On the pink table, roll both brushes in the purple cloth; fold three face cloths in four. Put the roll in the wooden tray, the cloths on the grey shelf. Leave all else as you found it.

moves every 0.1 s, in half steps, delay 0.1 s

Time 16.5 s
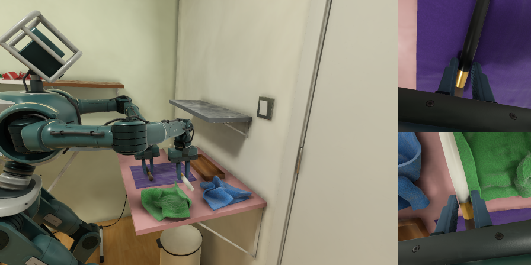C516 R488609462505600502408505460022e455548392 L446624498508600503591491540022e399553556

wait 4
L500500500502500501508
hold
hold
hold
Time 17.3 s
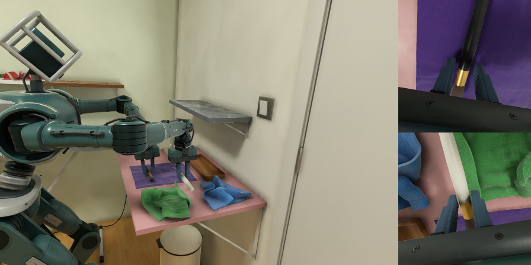C516 R488609462505600502408505460022e455548392 L446624498508600504591491540030e400552555

L500498500
L500484500
L500468500e497476503
L500462500
L500468500
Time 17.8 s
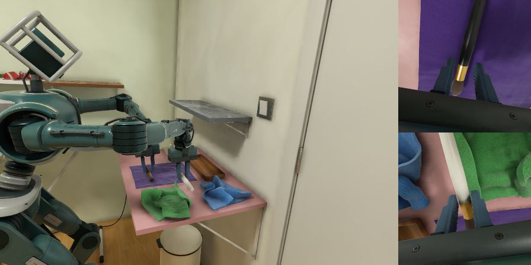C516 R488609462505600502408505460022e455548392 L446618498508600504591491540030e399549555

L500480500
hold
hold
hold
R496500505 L488498517
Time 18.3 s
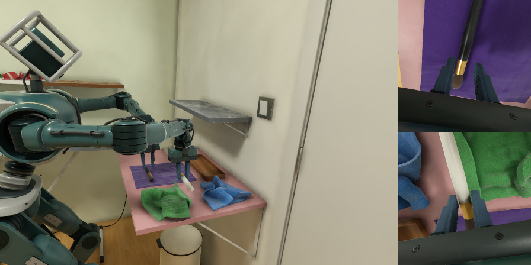C516 R488609462505600502408505460022e455548392 L446616498508600504591491540030e399548556

R490500508 L475494537499500502503
R482500516 L460490559
R476500520 L450488572498500504500
R471502524501500498500 L447488573e436486563
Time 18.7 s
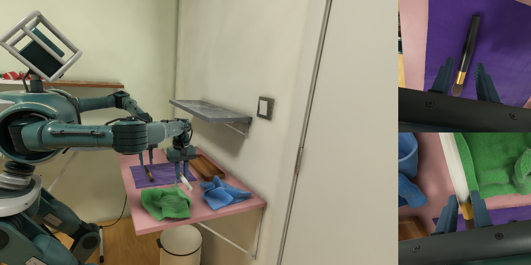C516 R485609464505600502408505460022e456548394 L439614507507600503591492540033e390547566

R470502528 L451490570498500504500
R470502533 L456492564
R469504534 L459494556498500504504
R466504537 L463496549
